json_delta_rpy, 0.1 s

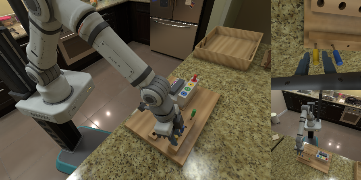R 701 -126 116, 37 -6 -93, 19 98 1, 28. Camera 665 -398 601, -25 68 -69, 96 29 -7

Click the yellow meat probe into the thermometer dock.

{"arm": {"grip": 0.00}}
